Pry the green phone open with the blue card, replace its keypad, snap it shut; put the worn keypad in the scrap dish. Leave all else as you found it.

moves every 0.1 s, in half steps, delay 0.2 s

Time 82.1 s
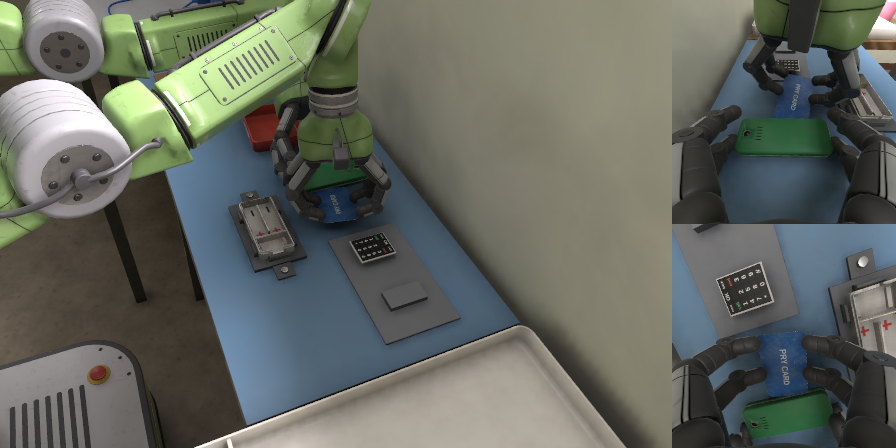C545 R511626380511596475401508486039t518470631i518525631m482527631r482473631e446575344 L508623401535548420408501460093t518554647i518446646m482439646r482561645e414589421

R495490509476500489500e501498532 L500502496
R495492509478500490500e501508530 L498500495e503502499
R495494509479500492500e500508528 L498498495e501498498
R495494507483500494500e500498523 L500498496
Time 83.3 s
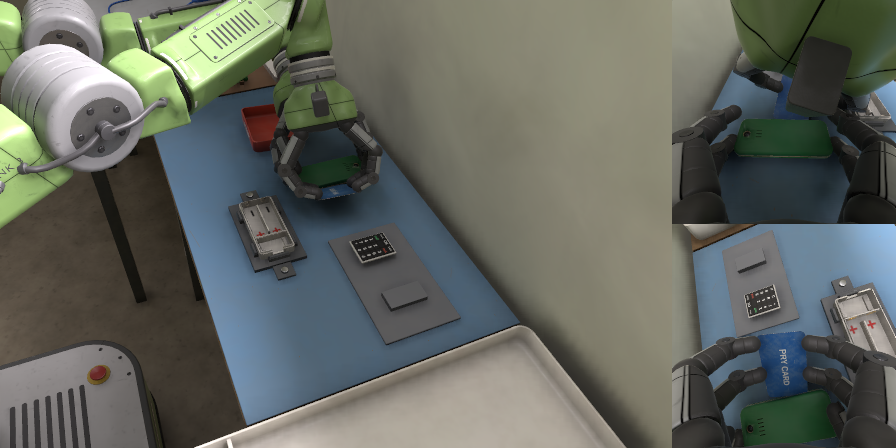C545 R510621382523582448403516482039t518470631i518525631m482527630r482473631e446573356 L507622401535548420408501460093t518554647i518446646m482439646r482561645e414589421

hold
hold
hold
hold
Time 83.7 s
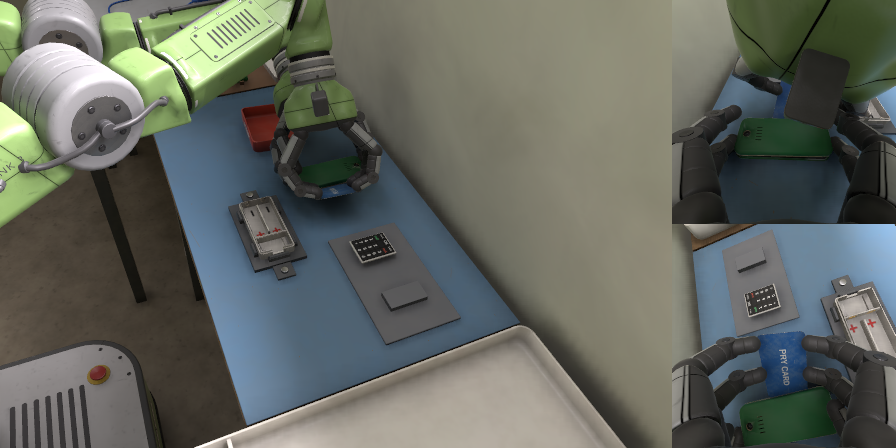C545 R510621382523582448403516483039t518470631i518525631m482527630r482473631e446573356 L507622401535549420408501460093t518554647i518446646m482439646r482561645e414589421

L499500497
hold
Lt500499499
hold
hold
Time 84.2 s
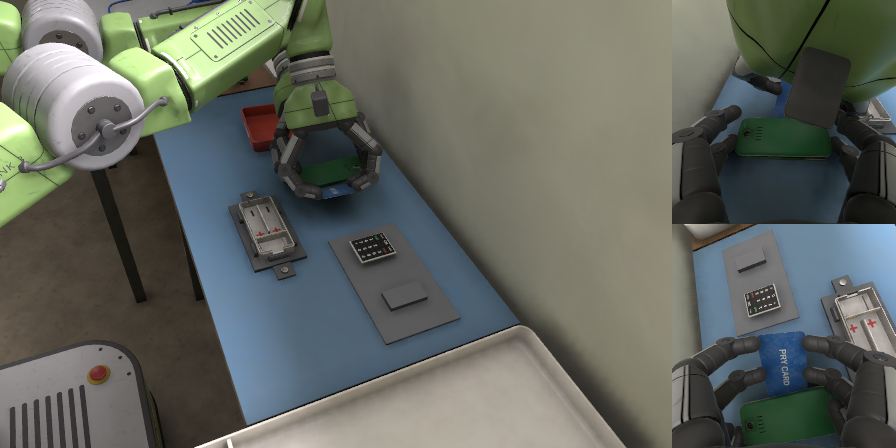C545 R510621382523582448403516483039t518470631i518525631m482527630r482473631e446573356 L507622401535549420408501460092t518554647i518446646m482439646r482561645e414589421

R501504492506500502500 Lt500501500e502488501
R504504484511500504500
R506502479515502506500
R506498479519504507500
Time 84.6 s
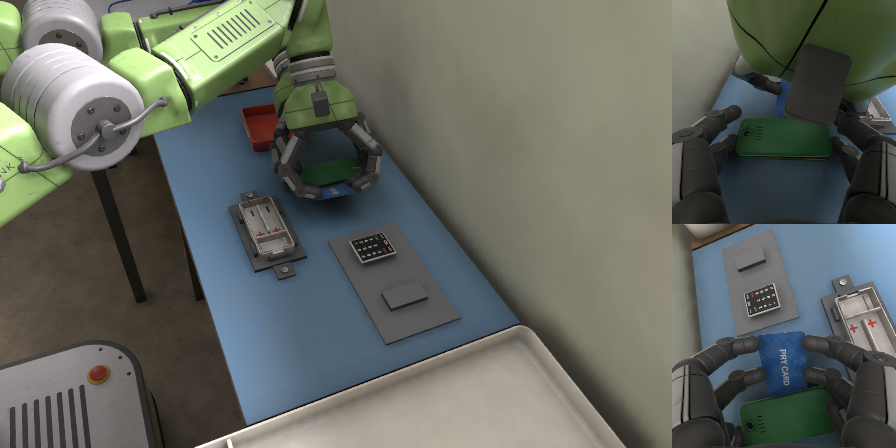C545 R510621381522584450403515483039t518470631i518525631m482527630r482473631e446574354 L508622401535548420408501460092t518554646i518446646m482439646r482561645e414587421

R508492479521510506500
R506490479523516507500
R506488479526520505500
R508486479528522506500
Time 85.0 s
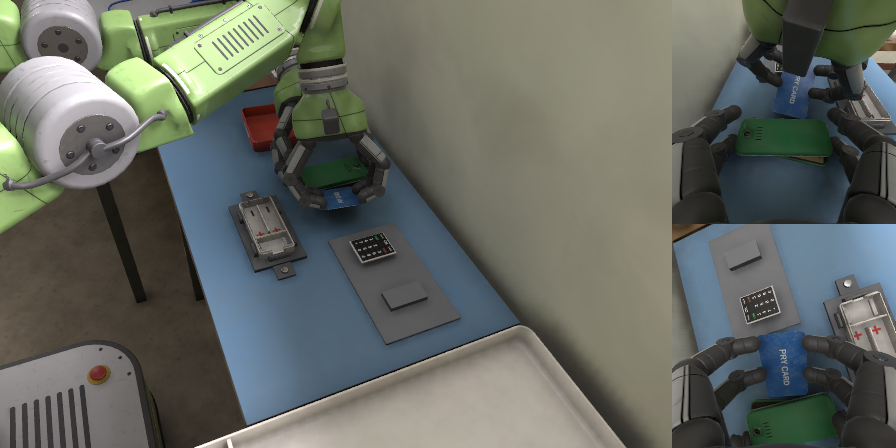C545 R512621378516591462401513490039t518470631i518525631m482527630r482473631e447573347 L508622401535549420408501460093t518554646i518446646m482439646r482561645e414587421

R509488478526524505500
R509488476522528504500
R511492472518530503500
R511494470515532501500
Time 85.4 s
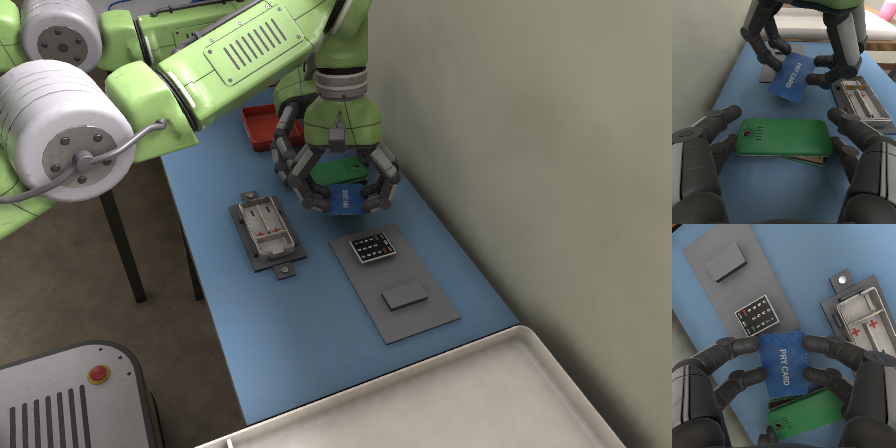C545 R514619374507597479401509509039t518470631i518525631m482527630r482473631e448570341 L508622401536549420408501460093t518554646i518446646m482439646r482561645e414587421

R514494469511534500500
R515494467507536498500
R515496467507536498500
R515496467505534498500
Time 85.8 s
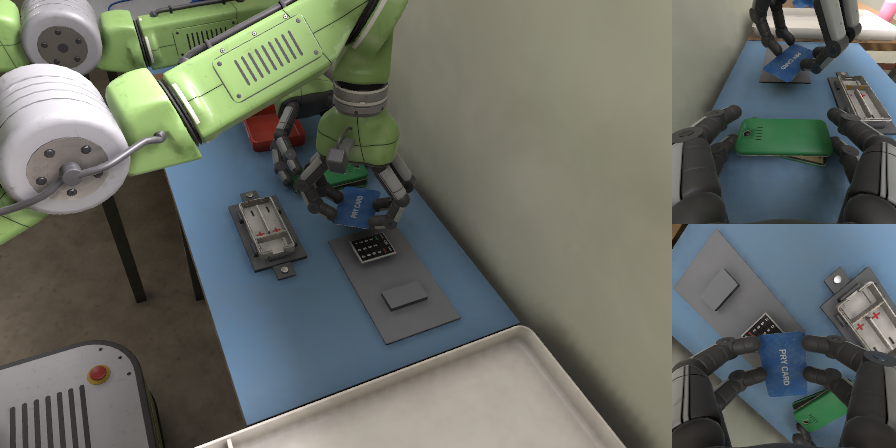C545 R517618367502599488408506538039t518470631i518525631m482527630r482473631e450568336 L508622401536549420409501460093t518554646i518446646m482439646r482561645e414587421

R515498465504534500500
R515498465504536500500 L498496499
R515496467505536498500 L499482497
R515496467505536498500 L500470494
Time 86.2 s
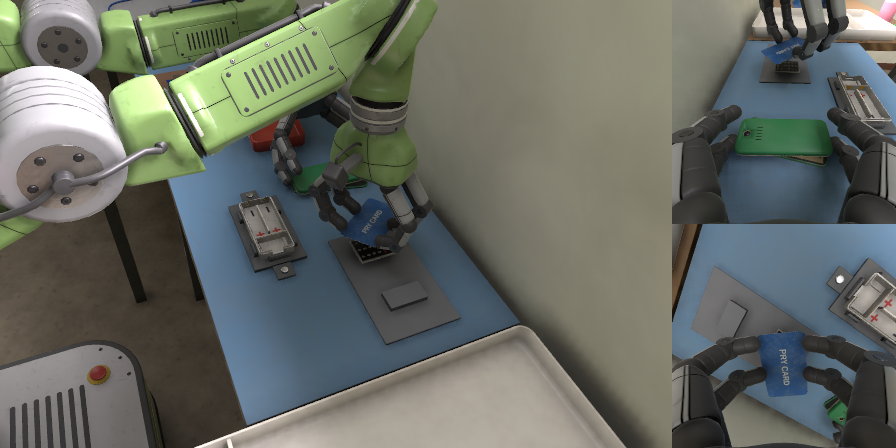C545 R520618361500600491419505558039t518470631i518525631m482527630r482473631e452567332 L508622401536549420409501460093t518554646i518446646m482439646r482561645e414587421

R515496467505534498500 L505472481504500501500
R515496467503534499500 L513484464507500505500
R514498469503532499500 L521494450511500506500
R513498471505530498500 L524500443512500507500
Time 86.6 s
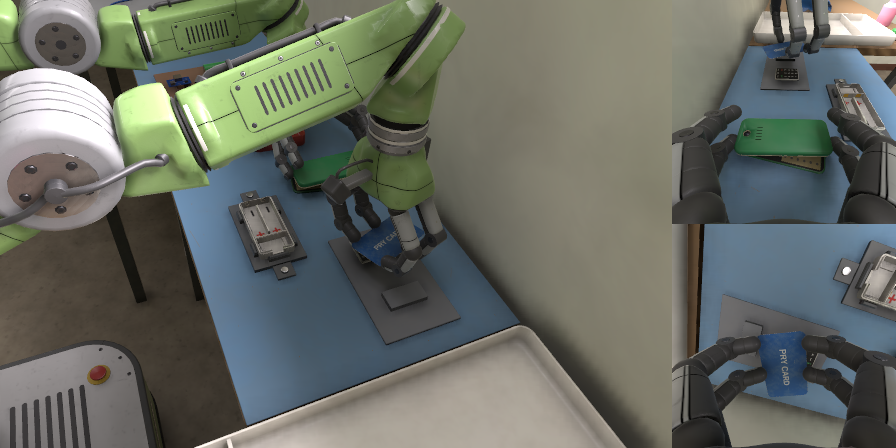C545 R524617354499600495437504578039t518470631i518525631m482527630r482473631e453565329 L509618398535550421409500460093t518554646i518446646m482439646r482561645e415585419

R510498474505528498500 L522502446511500504500
R507498477503524499500 L516504457509500504500
R506498483503518499500 L509510469506500502500
R505496487503516499500 L505516482504500501500
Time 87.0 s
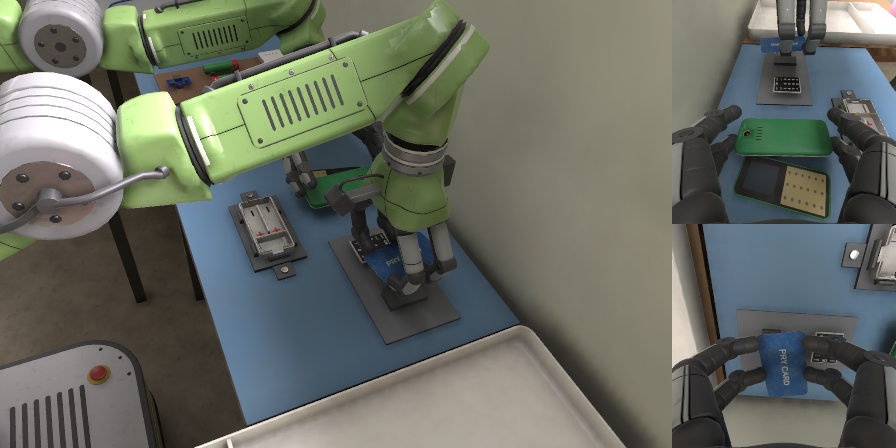C545 R527617347499600498458501591039t518470631i518525631m482527630r482473631e454565326 L514619386532559426408500460093t518554646i518446646m482439646r482561645e419584414

R504496491500512500500 L501520492
R501496492500508500500 L501518498
R500498496 L497512501
hold
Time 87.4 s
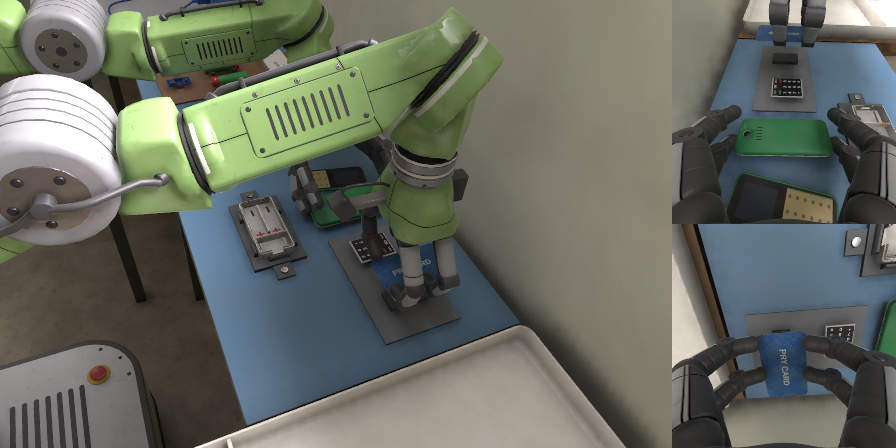C545 R529617345499600499467501594039t518470631i518525631m482527630r482473631e455564324 L515623383532560427408499460093t518554646i518446646m482439646r482561645e420585413

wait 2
Re508546501
Re508546501
R497498501
Re508546501
Re508546501
hold
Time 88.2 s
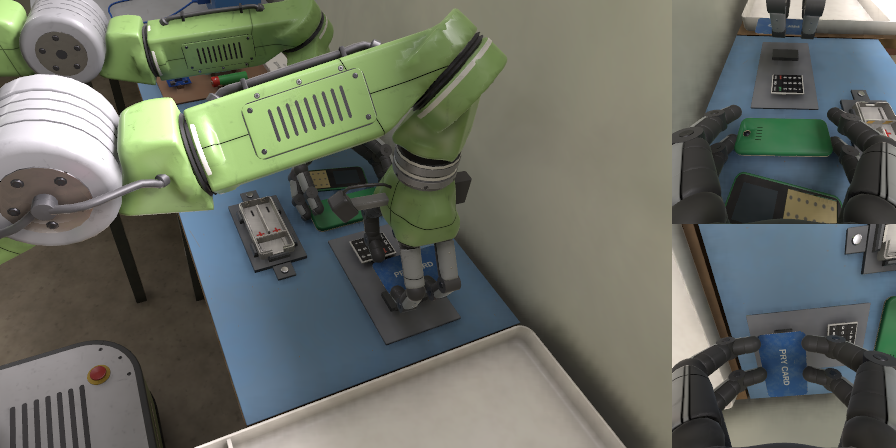C545 R529617345499600499467500594039t518470631i518525631m482527630r482473631e455564324 L515623383532560427408500460093t518554646i518446646m482439646r482561645e419585413

hold
R497516501500502500500e504522501 Lt500508500i500492500m500541500r500459500e504496501
R497532501 Lt500513500i500486500m500535504r500465504
R497540501 Lt500517500i500482500m500527508r500473508
R497536501 Lt500512500m500523508r500477509
R498532499 Lm500520507r500479507
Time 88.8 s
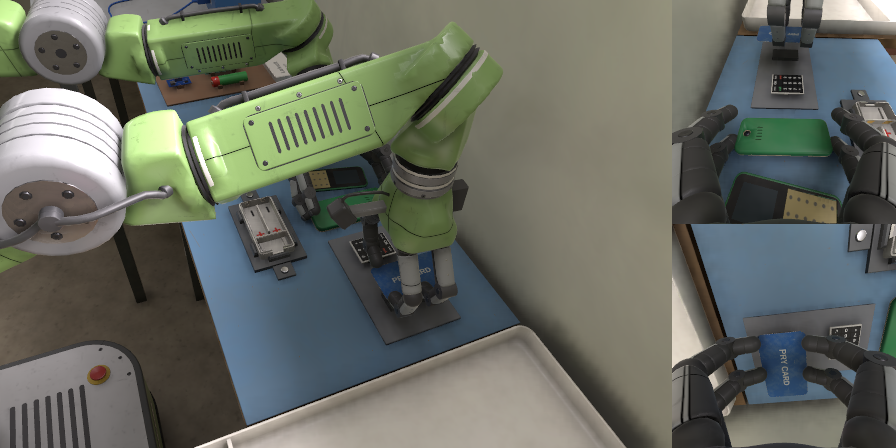C545 R529621345499600499468500595039t518470631i518525631m482527630r482473631e455569325 L515623383532560427408500460113t518565646i518436647m482439647r482562647e419584413

R498524499 Lm500517505r500481505
R498514499 Lm500515504r500484504
Lm500513503r500486503
Lm500510502r500488502
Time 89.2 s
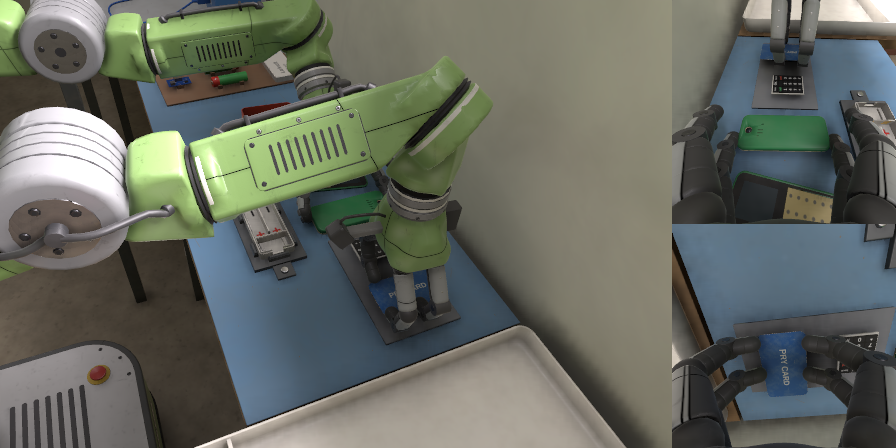C545 R528628345499600499468500595039t518470631i518525631m482527630r482473631e455572324 L515623383532560427408500460126t518574646i518426646m482438652r482563652e419584413

Lm500508501r500491501
Lm500506500r500493501
Lm500504499r500495500
Lm500501499r500497500
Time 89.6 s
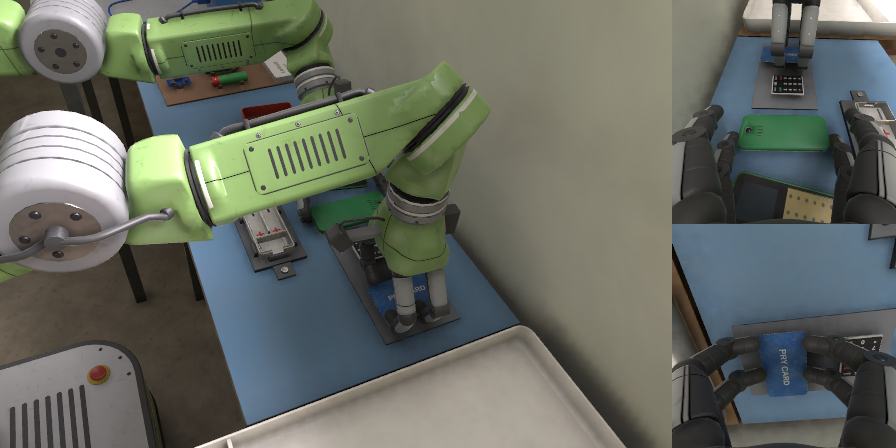C545 R528628345499600499468500595039t518470631i518525631m482527630r482473631e455572324 L515623383532560427408500460126t518574646i518426646m482437651r482563651e420584413

Lm500499499r500499499
Lm500497499r500501499
Lm500496499r500504499
L498502499m500494498r500506498
L498500499m500493498r500507498
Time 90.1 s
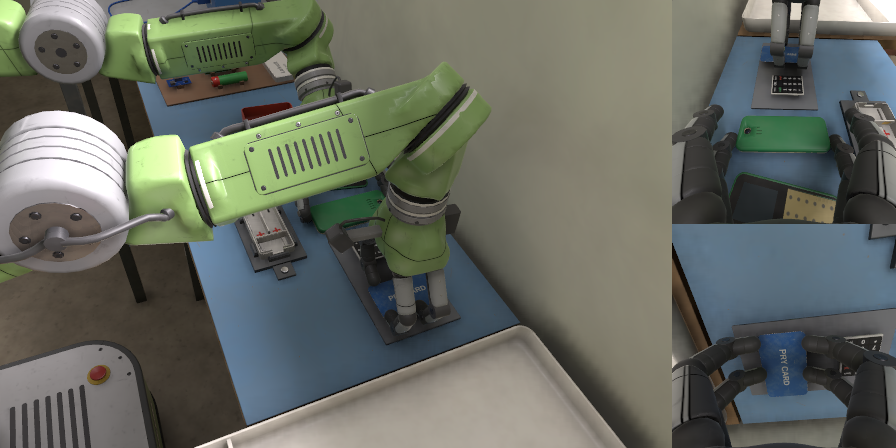C545 R528628345499600499468500595039t518470631i518525631m482527630r482473631e455572324 L515623383532560427408500460126t518574646i518426646m482435649r482564650e420584413

Lm500492498r500507498
L498496499m500493498
Lm500495498r500503499
Lm500498499r500502499
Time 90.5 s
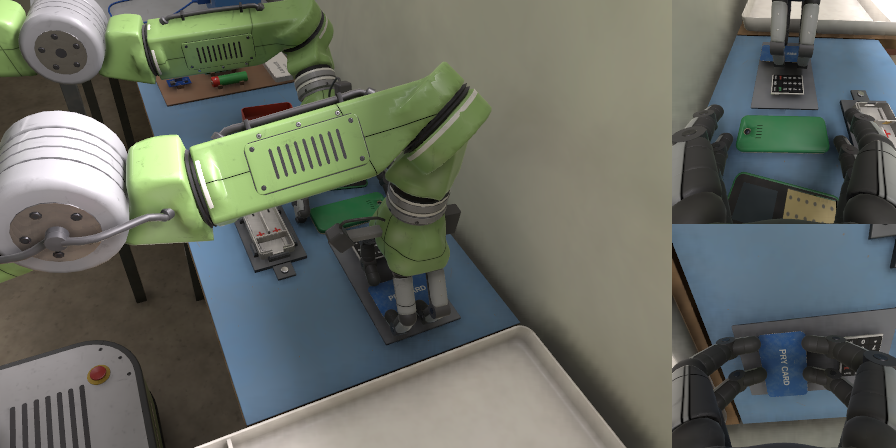C545 R528628345499600499468500595039t518470631i518525631m482527630r482473631e455572324 L515623383532560427408500460126t518574646i518426646m482427647r482572647e420584413

L497496501
L497492501m500501500
L497484501
L496474505
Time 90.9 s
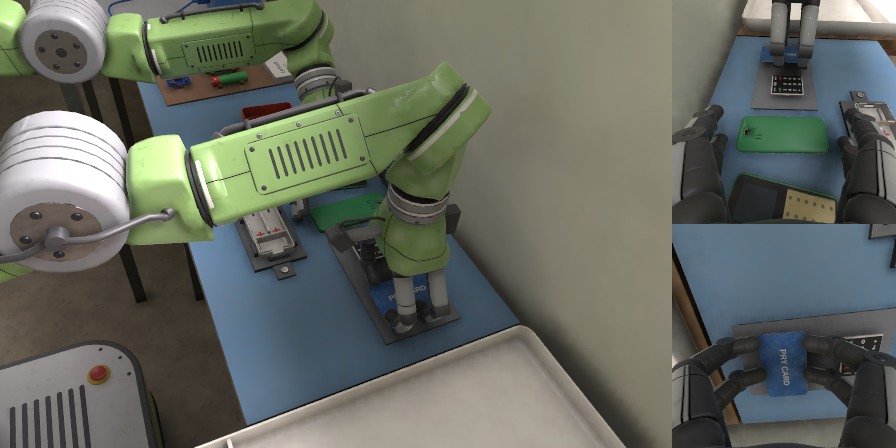C545 R528628345499600499468500595039t518470631i518525631m482527630r482473631e454572324 L515623383532560427408500460126t518574646i518426646m482425646r482574647e420584413

L489468517
L484466530
L483474532
L486482525
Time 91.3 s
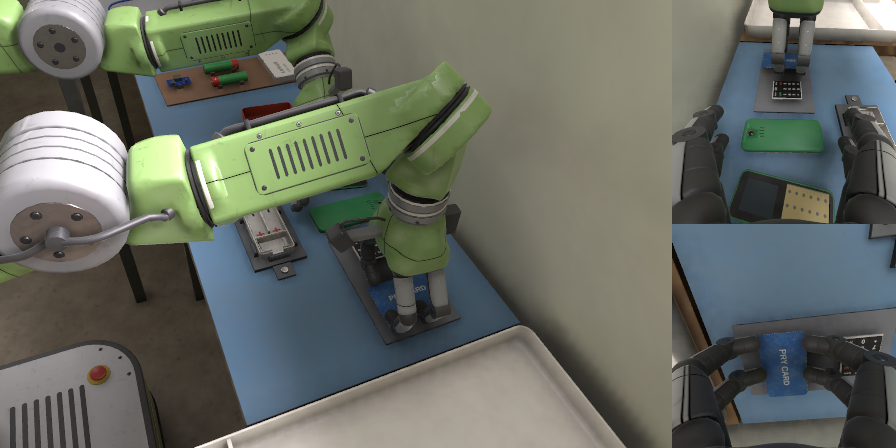C545 R528628345499600499468500595039t518470631i518525631m482527630r482473631e454572324 L514616387532560427409500460126t518574646i518426646m482426646r482574646e418582414

L493490512
L497496503
hold
hold
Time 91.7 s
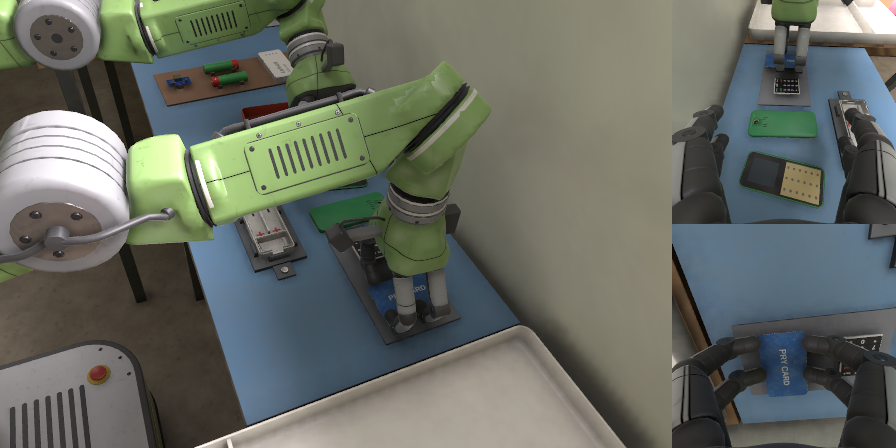C545 R528628345499600499468500595039t518470631i518525631m482527630r482473631e454572324 L512614390532560427408500460126t518574646i518426646m482426646r482574646e418581415

hold
hold
L497498501
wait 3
Rt500505499i500496499m500494499r500506499 Lt500494500i500506500m500506500r500494500
Rt500501502i500502503m500500503r500499503 Lt500488500i500512500m500512500r500488500
Rt500495505i500510506m500507506r500492506 Lt500488500i500512500m500512500r500488500
Rt500493505i500512506m500510506r500489506 Lt500491500i500511500m500511500r500489500
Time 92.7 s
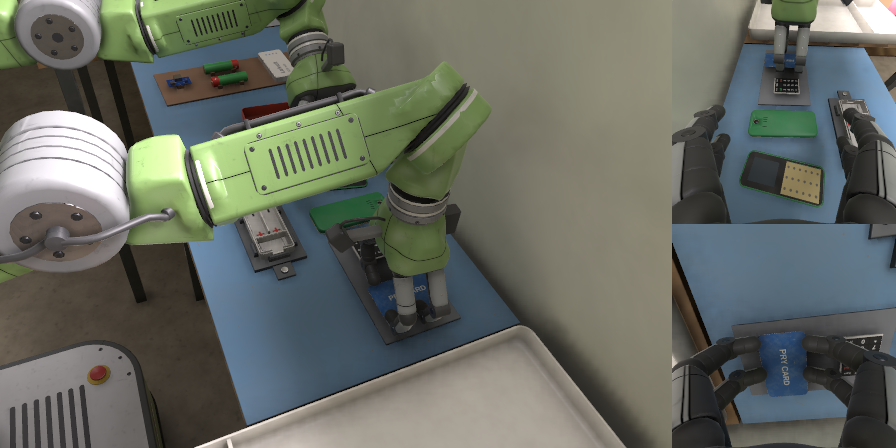C545 R528628345499600499468500595039t518471632i518525632m482528631r482474632e454572324 L512614390532560427408500460119t518567647i518433647m482433647r482567647e418581415

Rt500492504i500512505m500512506r500487506 L497498501t500494500i500512500m500512500r500489500
Ri500505502m500511504r500494502 Lt500495500i500512500m500512500r500489500
Rt500499501i500503501m500505502 Lt500495500i500512500m500512500r500489500
Rm500504501r500498500 Lt500494500i500512495m500512495r500489497
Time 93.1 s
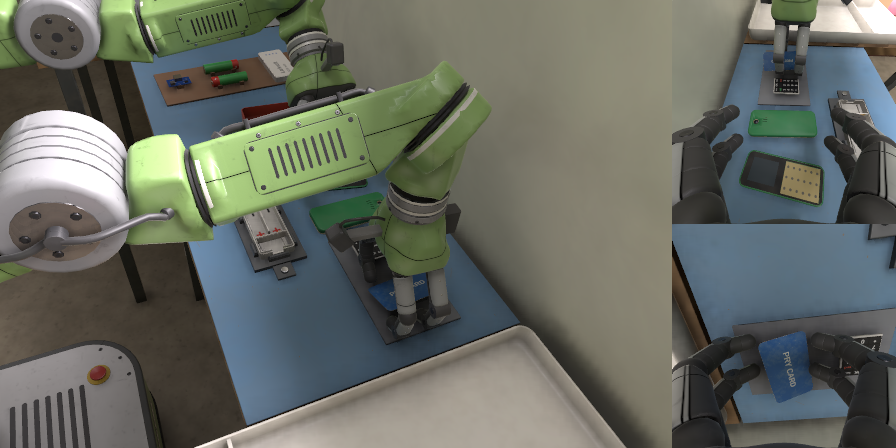C545 R528628345499600499468500595058t519463637i518536638m482536638r482463638e455572324 L512614390532560427408500460093t518557647i518448647m482448647r482553647e418581415

Ri500502500r500499500 Lt500492500i500512491m500512491r500488493
Rt500499500m500504501 Lt500491500i500506494m500506494r500488488
Rr500501500 Lt500491496i500504493m500504493r500495493
Lt500491492i500503494m500503494r500497494
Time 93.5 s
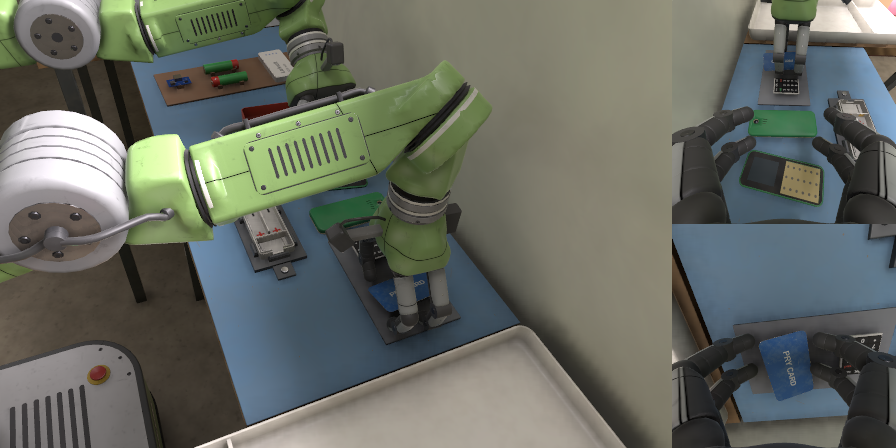C545 R528628345500600500468500595059t519463638i518538638m482537638r482462638e455572324 L512614390532560427408500460068t518546647i518462639m482462639r482536638e418581415

Ri500499500 Lt500492491
Lt500495493i500501498m500501498
Lt500496495
Lt500495500i500507498m500507498r500493498
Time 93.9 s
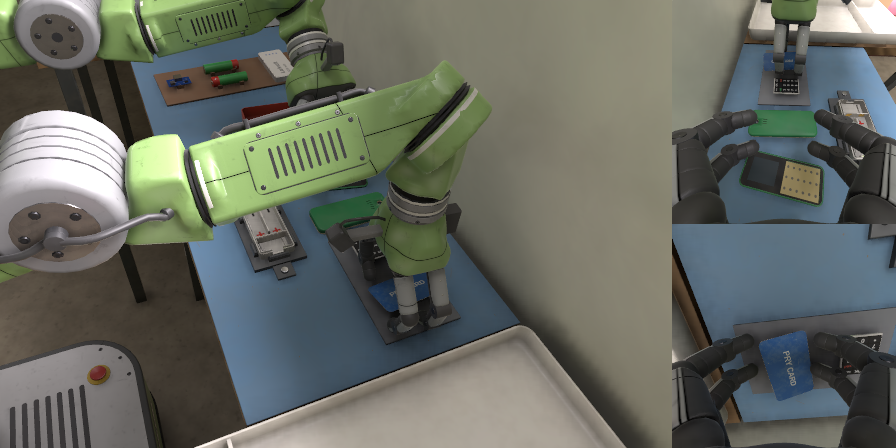C545 R528628345500600500468500595059t519462638i518538638m482537638r482462638e454572324 L512614390532560427408500460055t518537637i518466634m482465634r482534634e418581415

Rm500505501 Lt500501502i500499500m500500501r500501500
Lt500499500i500501500m500501500r500499500
Lt500501497i500497501m500497501r500503501
hold
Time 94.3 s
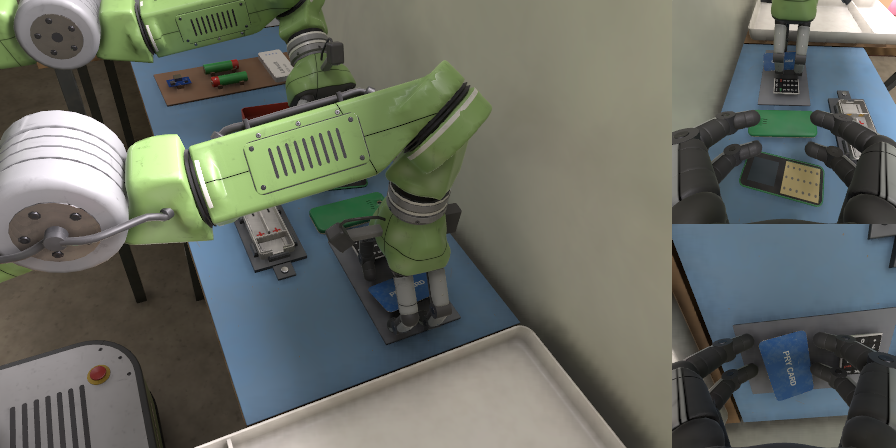C545 R528628345500600500468500595059t519462638i518537638m482538638r482462638e455572324 L512614390532560427408500460051t518534636i518467634m482467634r482533634e418581415

hold
Lr500501500
R497490501
R497466503498504499500e505490504
R495456509498516499500m500499500e504490506
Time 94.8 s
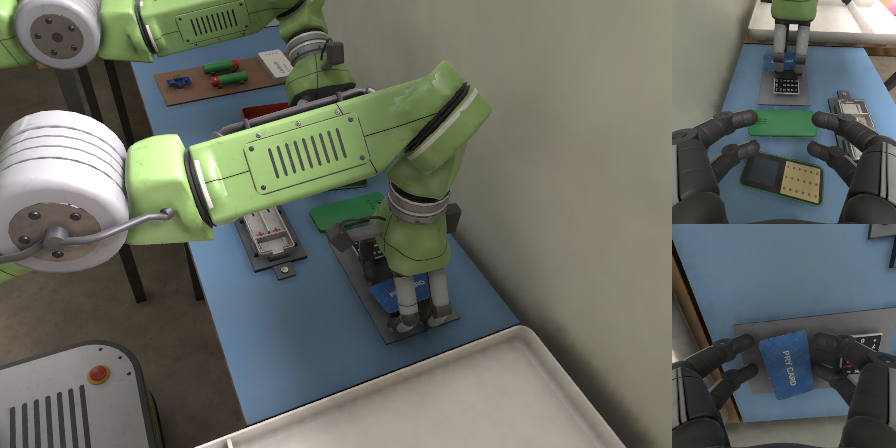C545 R528627345499600500468500595059t519462638i518537638m482540639r482463638e455571324 L512614390532560427408500460053t518535634i518466634m482466634r482534634e418581415

R492466516500536500500m500497499e507498509 Le504498501
R490480522500550500500e507506511 Le504494501
R491488524500554500500m500498499
R491492524500556500500
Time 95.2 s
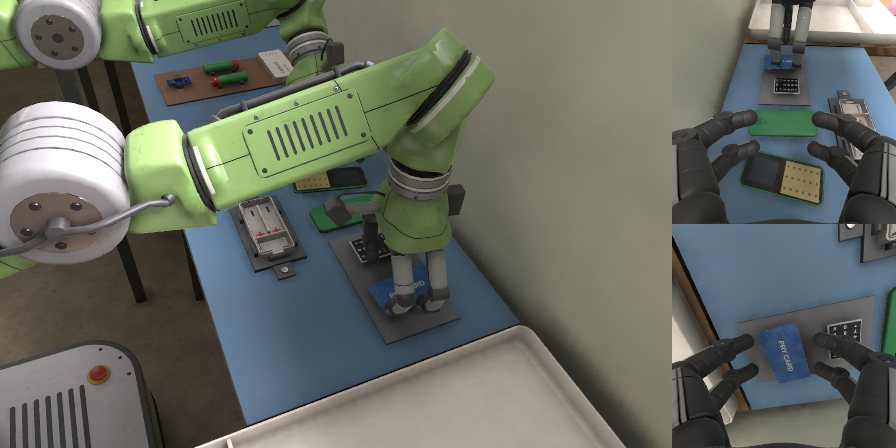C545 R528620347500600499486501599059t519462638i518537638m482539638r482463638e455571326 L512614390532560427408500460053t518535634i518466634m482466634r482534634e418580415

R490494526500558500500m500499500
R488496525500558500500
R491494524503558499500
R491494524501558498500
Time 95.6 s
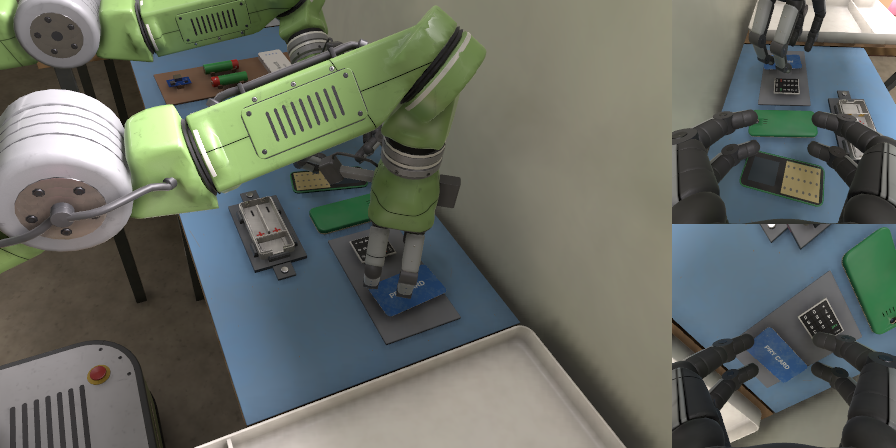C545 R526619353499600499528501596059t519462638i518537638m482538638r482463638e454567328 L512614390532560427408500460053t518535634i518466634m482466634r482534634e418580415

R490492526501558498500
R489494524500556500500
R489494524500554500500
R491496522501548498500
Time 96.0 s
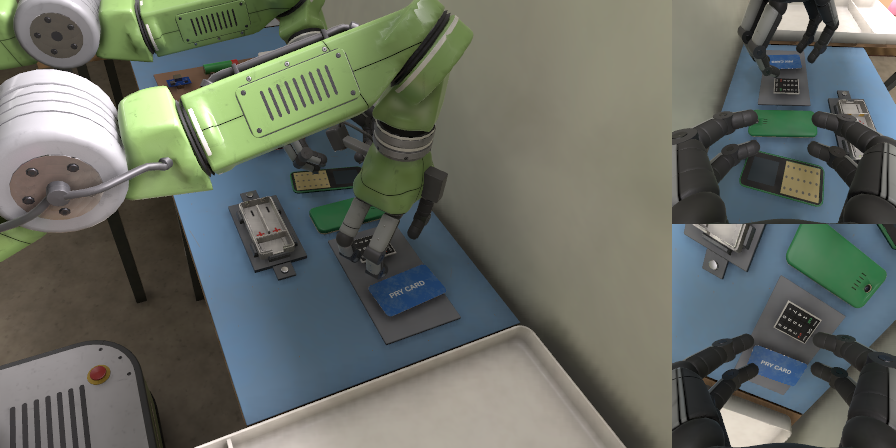C545 R524618359500600499570501572059t519462638i518537638m482538638r482463638e453566330 L512614390532560427408500460053t518535634i518466634m482466634r482534634e418580415

R493496519503542499500
R493496512502534501500
R495496509500524500500
R495498507500514500500
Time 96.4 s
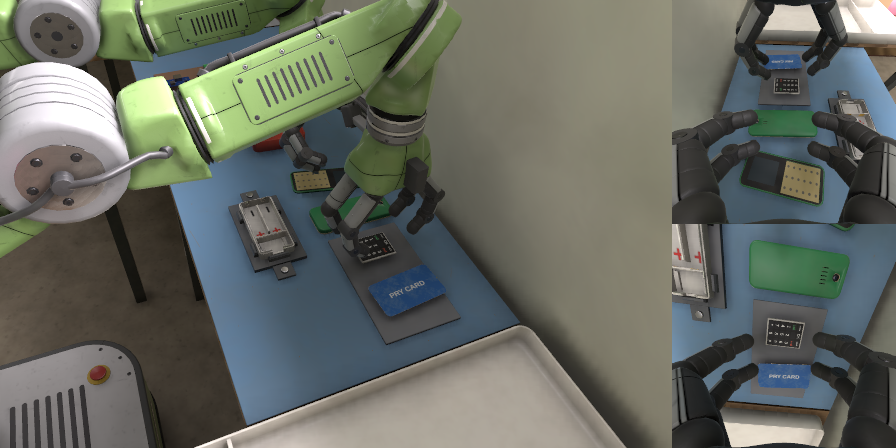C545 R523617363500600500589500546059t519462638i518537638m482538638r482463638e453565332 L512614390532560427408500460053t518535634i518466634m482466634r482534634e418580415

R497498503
hold
hold
hold
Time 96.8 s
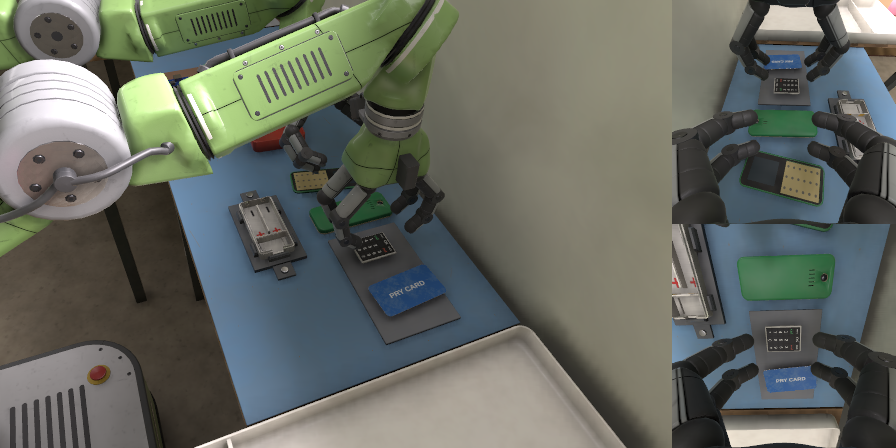C545 R523617364500600500591500540059t519462638i518537638m482538638r482463638e453565332 L512614390532560427408499460053t518535634i518466634m482466634r482534634e418580415

R498516499t500502497i500497496m500497496r500502496 Le502488501
R498532499t500504497i500498500m500498500r500501500
R498540499t500504499i500495499m500494499r500505499
R498540499t500502498i500499497m500498497r500502497
R497532501t500500502i500498499m500497499r500503499
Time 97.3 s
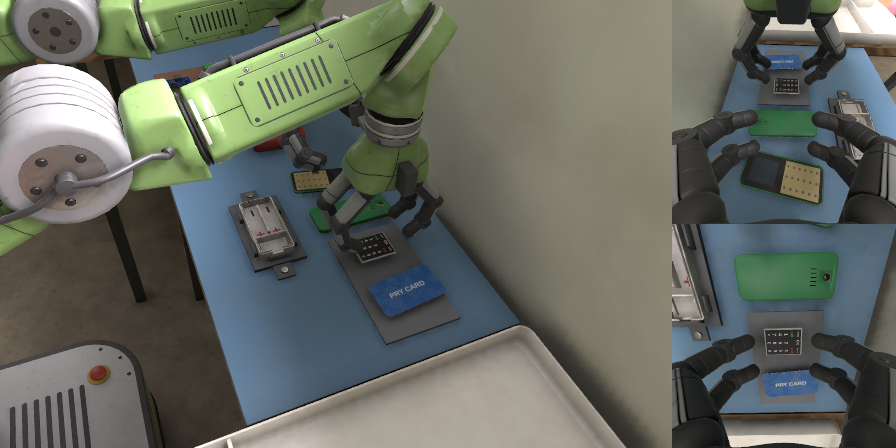C545 R523622364500600500591500541054t518465635i518535637m482535636r482464637e453568332 L512614390532560427408499460053t518535634i518466634m482466634r482534634e418579415

R496522500t500502501i500495498m500496498r500505498
R496510499t500500498i500501499m500501499r500499499
R498502499t500501499i500499499m500499499r500501499
Rt500502499i500497499m500496499r500503499
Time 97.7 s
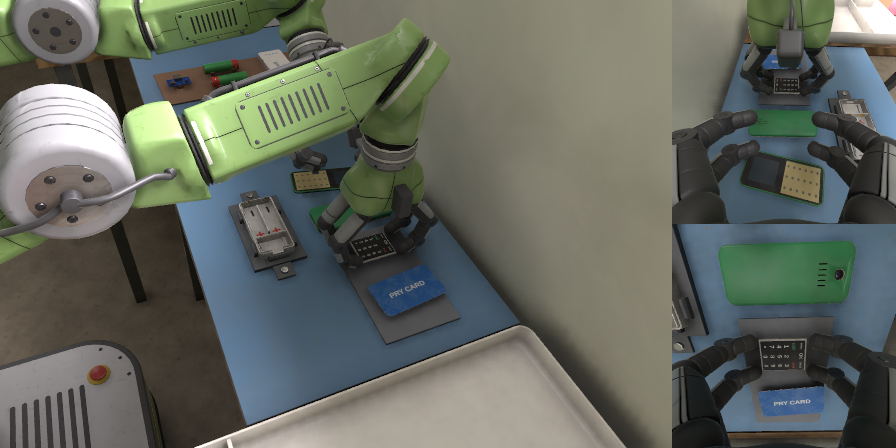C545 R522628364500600500591500541048t519467636i518531634m482531634r482469634e452571332 L512614390532560427408499460053t518535634i518466634m482466634r482534634e418579415

Rt500503499i500495498m500495498r500505498
R498496499 Le502488501
R498482499i500498498m500497498
R498468499t500501497i500499497m500498497r500502496
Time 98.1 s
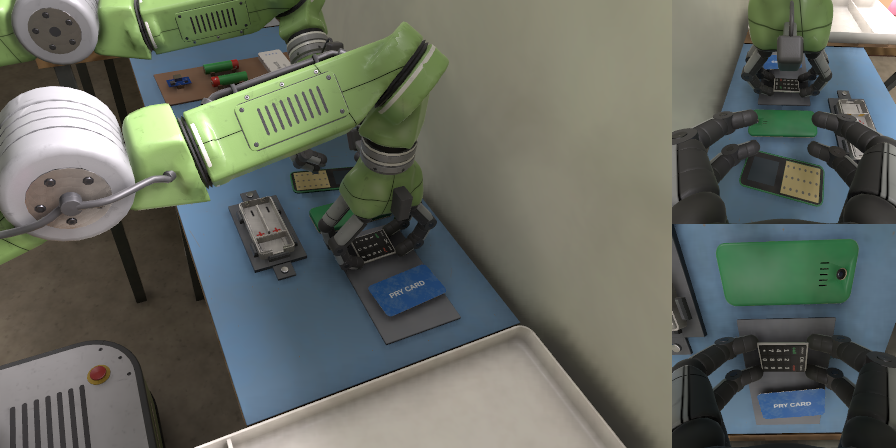C545 R523628364500600500591500541044t519469634i518529633m482530633r482470633e452570332 L512614390532560427408499460053t518535634i518466634m482466634r482534634e418578415

R496460500t500500498i500501498r500501497
R497456501m500500498
R498464499t500499500i500502500r500500499
R498474499i500502500
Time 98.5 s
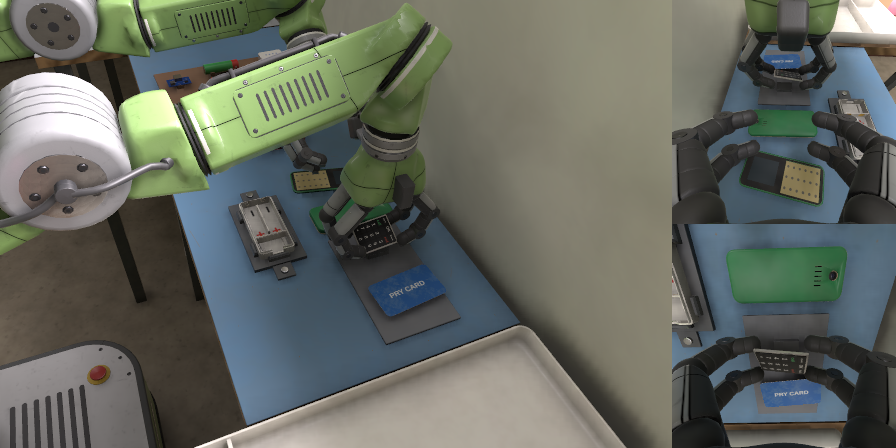C545 R522622364500600500591500540042t518470631i518528630m482529630r482470631e452566332 L512614390532560427408499460053t518535634i518466634m482466634r482534634e418577415

R498484499t500499500
Rt500500499r500501500
hold
Re506538502
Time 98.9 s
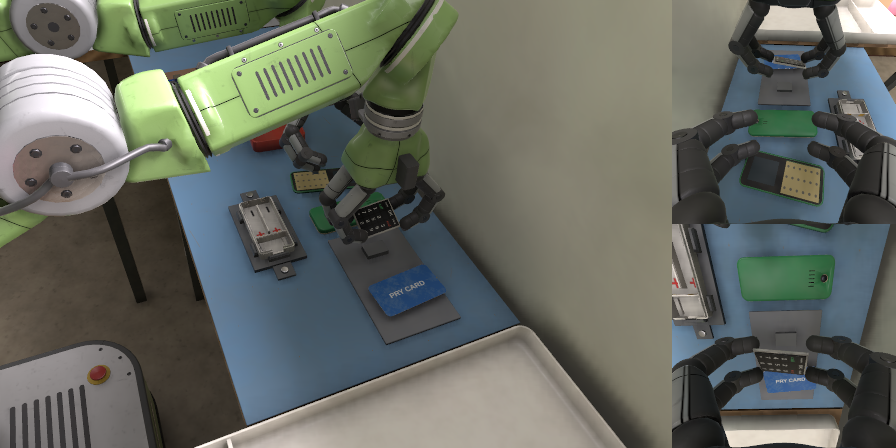C545 R523617364500600500591500541045t518469631i518530630m482530630r482470630e453564332 L512614390532560427408499460053t518535634i518466634m482466634r482534634e418577415

hold
hold
R500516500
R502534501
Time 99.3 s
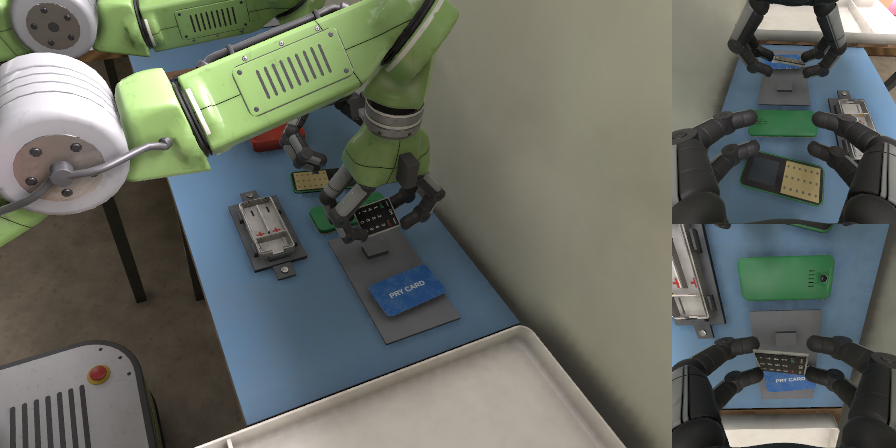C545 R523617364500600500591500541045t518469631i518530630m482530630r482470630e453564332 L512614390532560427408499460053t518535634i518466634m482466634r482534634e418577415

R502538501
R502530501
R500524500
R500520500
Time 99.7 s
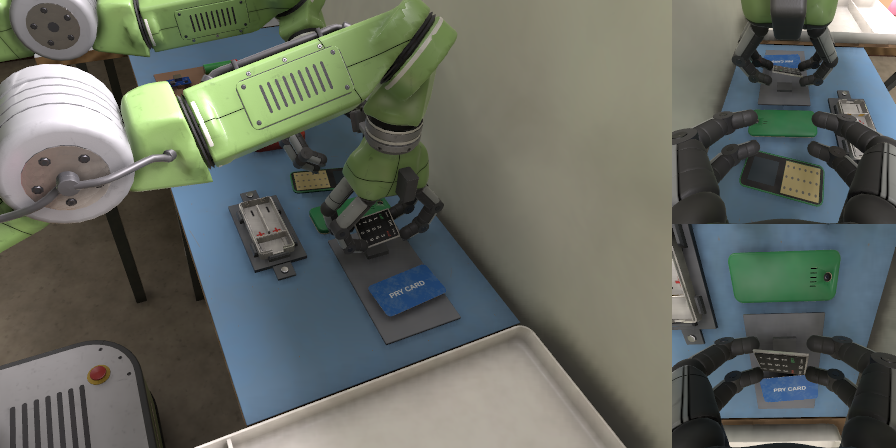C545 R523623364500600500591500541045t518469631i518530630m482530630r482470630e453568332 L512614390532560427408499460053t518535634i518466634m482466634r482534634e418577415

R498518499
R498514499
R498506499
hold
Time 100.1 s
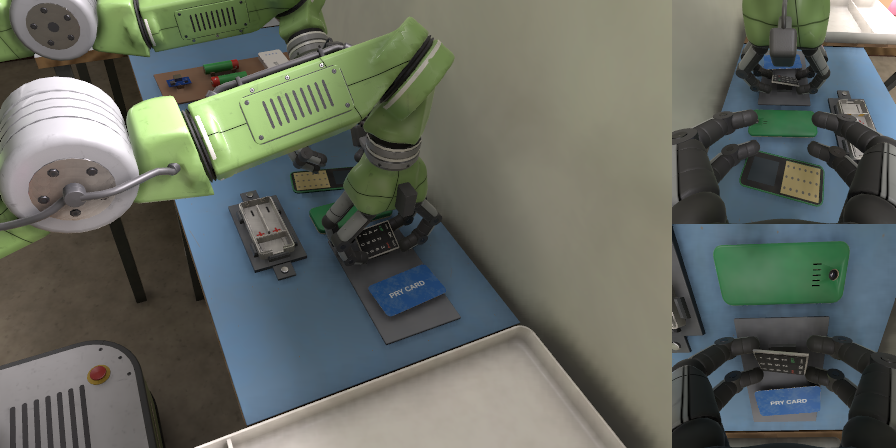C545 R524628364500600500591500541045t518469631i518530630m482530630r482470630e453570332 L512614390532560427408500460053t518535634i518466634m482466634r482534634e418577415

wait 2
Rt500499502i500502502m500501502r500499502
Rt500497504i500504505m500504505r500496504
Rt500495505i500506506m500506506r500494506
hold
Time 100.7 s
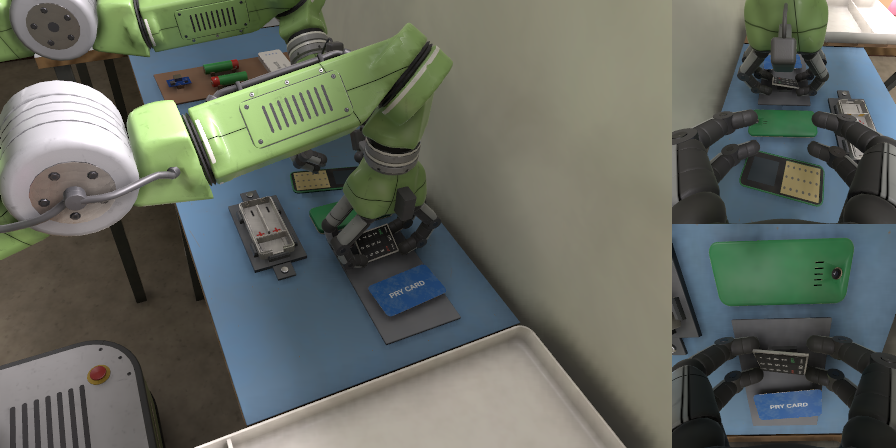C545 R524629364500600500591500541048t518468633i518532632m482531632r482468632e453570332 L512614390532560427408499460053t518535634i518466634m482466634r482534634e418577415

Rm500503502
R496502499i500502501m500502501
Ri500502501m500502501r500497501
Ri500502501
